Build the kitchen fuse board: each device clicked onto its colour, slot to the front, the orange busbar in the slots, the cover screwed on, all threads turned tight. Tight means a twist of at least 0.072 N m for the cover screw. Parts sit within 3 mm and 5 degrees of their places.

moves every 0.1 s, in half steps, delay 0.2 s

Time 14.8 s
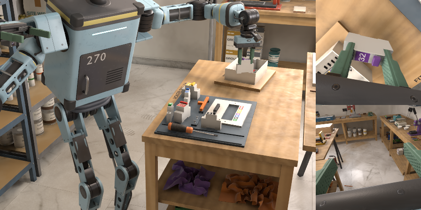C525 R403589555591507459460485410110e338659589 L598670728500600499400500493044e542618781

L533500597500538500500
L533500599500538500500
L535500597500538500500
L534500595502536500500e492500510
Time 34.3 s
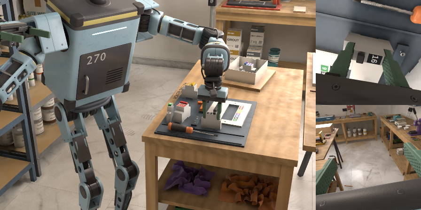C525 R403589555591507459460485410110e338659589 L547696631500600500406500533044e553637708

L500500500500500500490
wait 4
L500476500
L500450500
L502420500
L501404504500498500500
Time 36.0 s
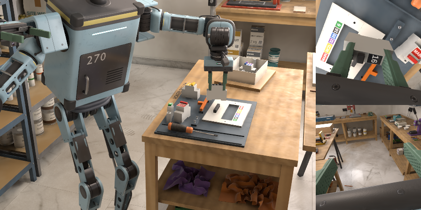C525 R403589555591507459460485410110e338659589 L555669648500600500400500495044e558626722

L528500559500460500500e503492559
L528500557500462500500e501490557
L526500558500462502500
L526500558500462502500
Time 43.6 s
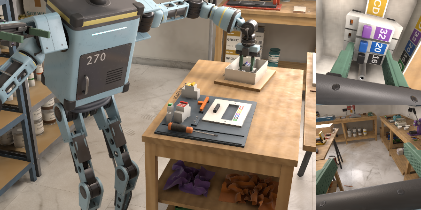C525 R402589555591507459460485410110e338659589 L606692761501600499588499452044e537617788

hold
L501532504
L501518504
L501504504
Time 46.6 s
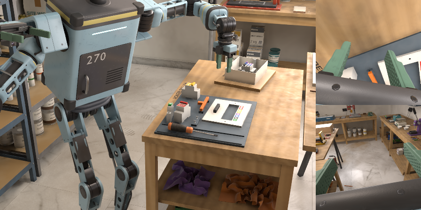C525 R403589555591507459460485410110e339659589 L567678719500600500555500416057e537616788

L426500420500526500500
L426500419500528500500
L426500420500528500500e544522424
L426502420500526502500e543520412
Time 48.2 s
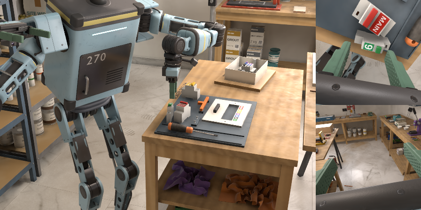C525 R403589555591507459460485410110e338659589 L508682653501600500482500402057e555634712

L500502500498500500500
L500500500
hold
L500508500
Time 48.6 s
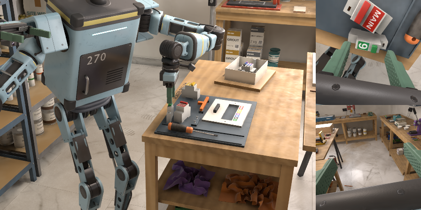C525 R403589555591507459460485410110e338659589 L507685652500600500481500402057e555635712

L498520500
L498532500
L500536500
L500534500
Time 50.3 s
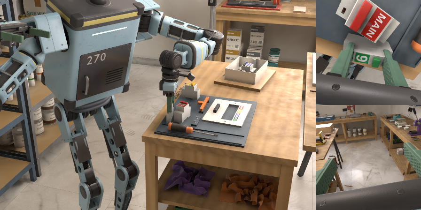C525 R403589555591507459460485410110e338659589 L506696652500600499482500402044e553641713

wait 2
L500476500
L500452500
L500424500e508456490
L501406504502502500500e508446492
L513402513502508500500e510446508
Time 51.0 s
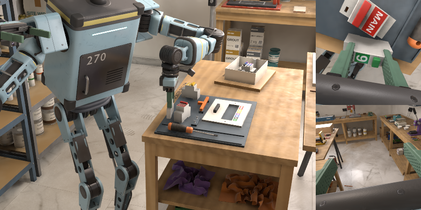C525 R403589555591507459460485410110e338659589 L507684652500600499482499402044e554636712

L527414529500516500500
L546452549500524500500
L562480564500534500500
L568498573502538500500
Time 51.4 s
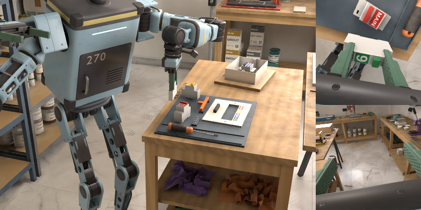C525 R403589555591507459460485410110e339659589 L512669658500600499471499404044e557626719

L570502572500538500500
L570500572500538500500
L568500571500538500500
L568500573502538498500
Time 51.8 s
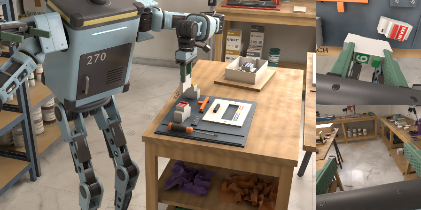C525 R403589555591507459460485410110e339659589 L527669674500600499445499416044e557625744

L570500572502540498500
L570500572500540500500
L570500572500538500500
L568500573500538498500
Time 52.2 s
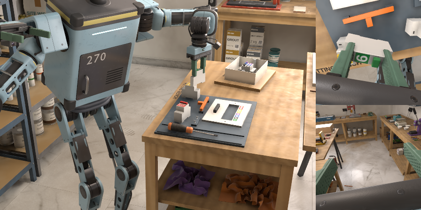C525 R403589555591507459460485410110e339659589 L541669689500600500424499435044e551622765

L570500572500540498500
L568500571502540500500
L568500571502540500500
L569498570500540500500
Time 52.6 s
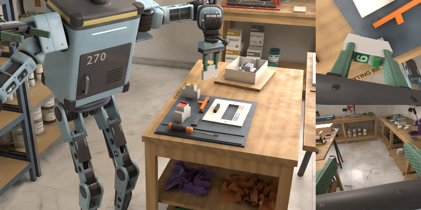C525 R403589555591507459460485410110e339659589 L556669705500600500409500459044e543618781

L569498570500538498500
L570500572500538498500e473498533
L568500573502538498500e477500524
L568500573502540500500
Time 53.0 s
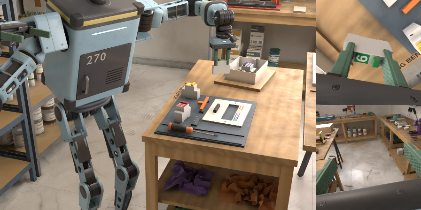C525 R403589555591507459460485410110e338659589 L571669721500600499401500486044e536615789

L568500573502540500500
L569498570500540498500
L569498570500538498500
L568500571500538500500
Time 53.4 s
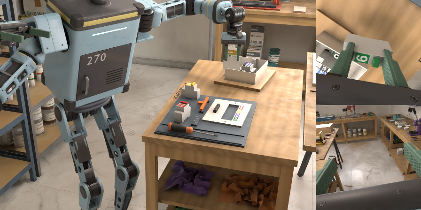C525 R403589555591507459460485410110e338659589 L585669737500600500401500516044e533615793

L567504569502538500500
L559516560502534498500
L549534550500528498500
L527558527500516500500
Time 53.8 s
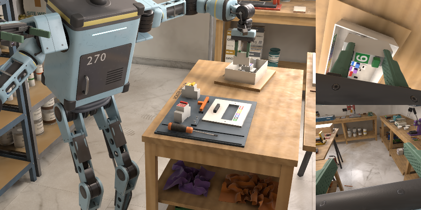C525 R403589555591507459460485410110e338659589 L601672753500600499410500543044e534615791

L508574508
L500568498
L500548498
L500522498
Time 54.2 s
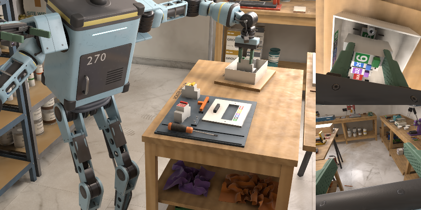C525 R403589555591507459460485410110e338659589 L603684755499600500412500548044e535616790

L498506500
hold
L500500500
hold
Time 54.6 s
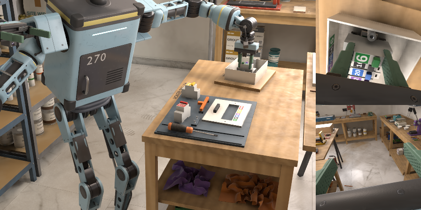C525 R403589555591507459460485410110e338659589 L603687755500600500412500547044e536616789

L501510504502500500500
L502520508502500502500
L503524505
L502522500
L498522500
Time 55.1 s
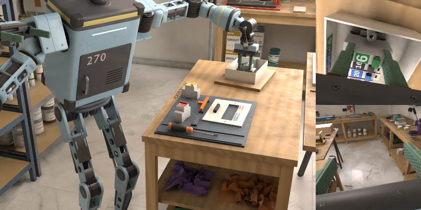C525 R403589555591507459460485410110e338659589 L603690756499600501412499547044e537617788

L498524500
L498532500
L498540500
hold
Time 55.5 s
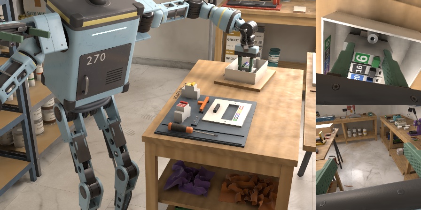C525 R403589555591507459460485410110e338659589 L603692756499600501412499547044e537617788

L498538500
L498526500
L498512500
L498504500
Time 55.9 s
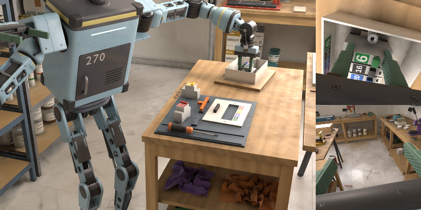C525 R402590555591507459460485410110e338660589 L603692756500600500412500547044e537617788

L498498500
hold
L498496500
hold
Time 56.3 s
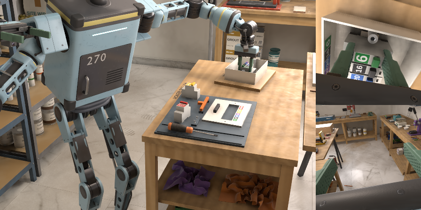C525 R403589555591507459460485410110e338659589 L603692756500600500412499547044e537617788

hold
hold
L498494500
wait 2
L498494500502500500513
hold
L498496498500500502500
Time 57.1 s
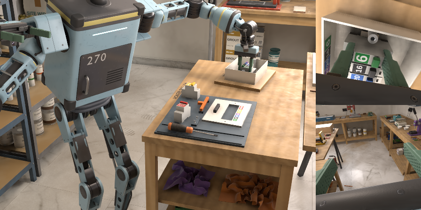C525 R403589555591507459460485410110e338659589 L603691756500600501412500547051e536616789

hold
L502494500
L500480502
L498464502e494502510
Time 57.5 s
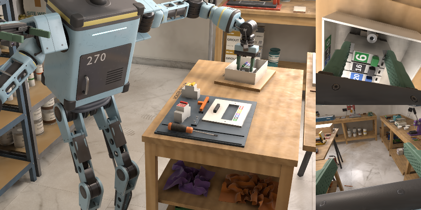C525 R403589555591507459460485410110e338659589 L603690756499600501412499547057e537616788

L498454500
L500456498
L500468500
L502480500
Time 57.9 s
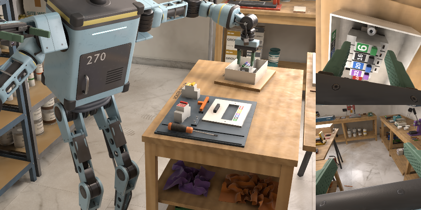C525 R403589555591507459460485410110e339659589 L603681756499600501412499547057e535616790

L500492502
hold
L500500500
hold
hold
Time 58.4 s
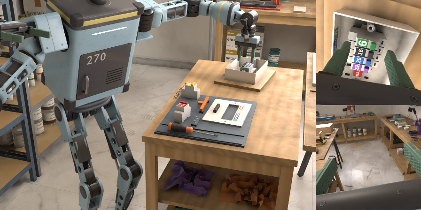C525 R403589555591507459460485410110e339659589 L603679756499600501412499547057e535616790

hold
B499504502
B498510504
B498513505
B498509504
hold
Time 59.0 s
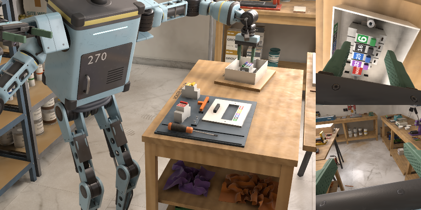C525 R407589559591507460461485409110e342659591 L605679761499600501411499546057e536616794

B500501500
B500501500
B500502501
B499504502
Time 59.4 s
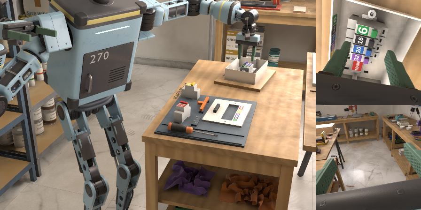C525 R407589558591507460461485409110e343659592 L605679762499600501411499546057e537616795

B499505502
B499505502
B499506503
B499507503
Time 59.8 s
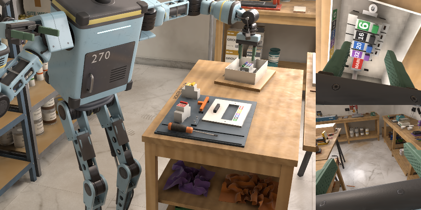C525 R410589560592507460462485409110e344659593 L606679765499600501411499546057e537616797

B499508503
B498508504
B498509504
B498509504
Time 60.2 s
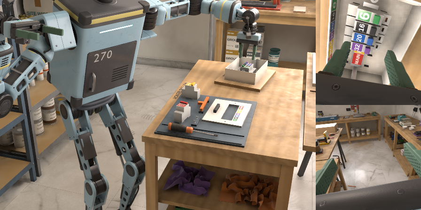C525 R414589563592507462463485408110e348659595 L607679770499600501410499545057e538616801

B498510504
B498510505
B498511505
B498511504
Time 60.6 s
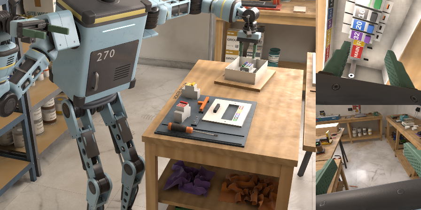C525 R418589566592507463464485408110e351659597 L609679775499600501410499544057e540616806

B498510504
B498510505
B498511505
B498511504
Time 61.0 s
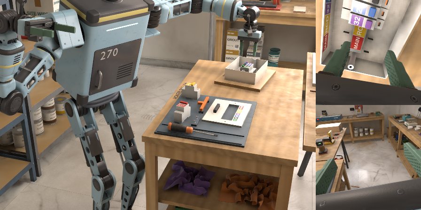C525 R423589570593507464465485407110e356659600 L611679782499600501409499542057e541616811

B498510504
B498510504
B498510504
B498509504
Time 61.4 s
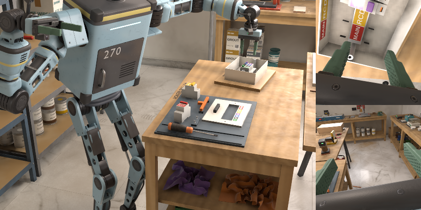C525 R427589573593507465466485407110e360659603 L612679787499600501409499541057e542616816

B498508504
B499508504
B499508503
B499507503
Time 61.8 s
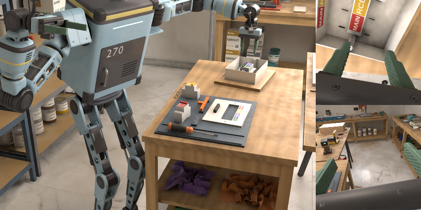C525 R430589576594507466467485407110e363659605 L613679792499600501408499540057e543616821

B499506503
B499505502
B499504502
B499503501
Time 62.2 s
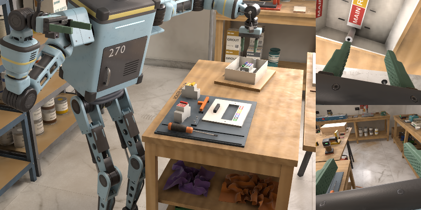C525 R433589579594507467468485406110e366659607 L614679796499600501408499539057e544616824

B499502501
hold
hold
hold
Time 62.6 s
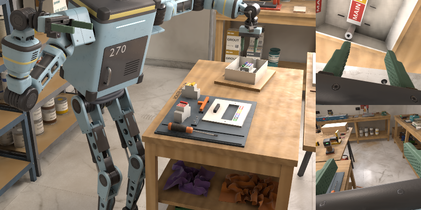C525 R434589580594507467468485406110e366659607 L615679798499600501408499539057e544616825

hold
hold
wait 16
L484500485
L468500466
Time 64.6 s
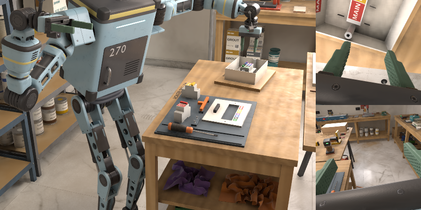C525 R434589579594507467468485406110e366659607 L615679797499600501408499539057e544616825

L449500446
L437498430
L429498424
L424500421498502500500
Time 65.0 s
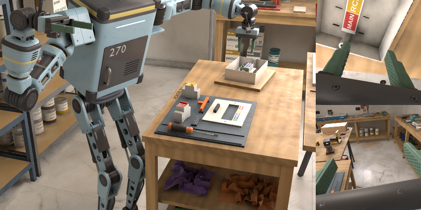C525 R434589579594507467468485406110e366659607 L607679789499600501408499539057e541615827

L424500421
L424500421
L424500421e512512491
L426500420
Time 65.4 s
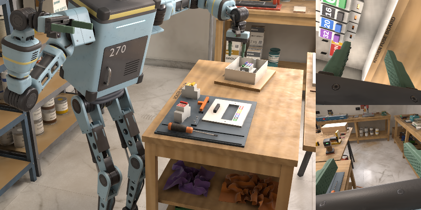C525 R434589579594507467468485406110e366659607 L591679772500600500408500540057e540614828

L426500419500502500500
L427500422
L424500421
L424500421
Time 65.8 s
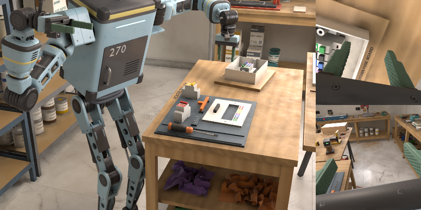C525 R434589579594507467468485406110e366659607 L575679754500600501409500541057e546616823

L426500420
L426500420498502500500
L424500421
L425500423e553522410
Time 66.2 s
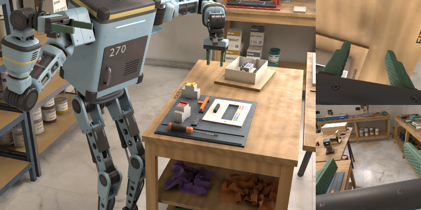C525 R434589579594507467468485406110e366659607 L559679737500600501409500541057e556621811

L426500420
L429502422
L430512428
L438520434
